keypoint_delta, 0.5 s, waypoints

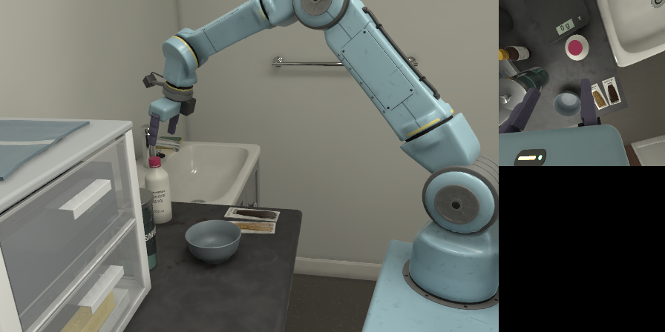R -194 291 1007, -28 94 18, 41 -5 91, 68. Base. Camera 541, -1 36 93, 100 2 0

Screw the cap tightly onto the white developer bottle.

R530498481479493510473483521 B500500500
